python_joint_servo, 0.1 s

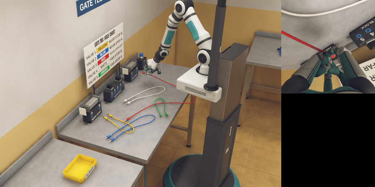R joints 13 35 125 126 18 -149, 595 -63 966, 53 12 -84, 82 18 55, 15, tips 0 20 113, 11 -2 144, -15 -15 87, 2 -5 130, -9 -2 144. Torso joints 812. Base. Camera -714 1765 2131, 51 -69 -52, -80 -60 0
arm.servo_j([0.232, 0.619, 2.175, 2.198, 0.306, -2.607])
arm.gripper.move(0.015)
arm.move_thumb(0.000, 0.020, 0.113)
arm.move_index(0.011, -0.002, 0.144)
arm.move_middle(-0.015, -0.015, 0.087)
arm.move_ring(0.002, -0.005, 0.130)
arm.move_little(-0.009, -0.002, 0.144)
torso.move(0.812)
base.move(0.000, 0.000, 0.000)

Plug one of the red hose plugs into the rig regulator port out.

arm.servo_j([0.335, 0.667, 2.075, 1.904, 0.309, -2.401])
arm.gripper.move(0.029)
arm.move_thumb(0.000, 0.028, 0.100)
arm.move_index(-0.004, -0.001, 0.135)
arm.move_middle(-0.012, -0.017, 0.093)
arm.move_ring(0.011, -0.015, 0.114)
arm.move_little(0.005, -0.001, 0.135)
